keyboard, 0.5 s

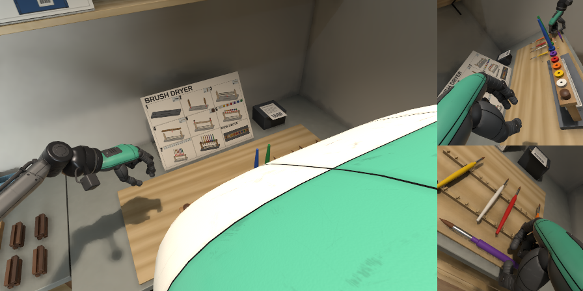R 431 736 629, -1 100 0, -43 0 90, 9, tips 17 30 106, 18 65 108, 6 44 74, -10 40 66, -22 40 59. L -225 512 461, 24 96 13, -66 26 -70, 22, tips 15 -28 124, 24 -65 125, 7 -65 125, -10 -40 66, -21 -39 60. Base. Camera 763, -3 66 75, 100 5 0

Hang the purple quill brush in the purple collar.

R> d1 f16 s2 x1
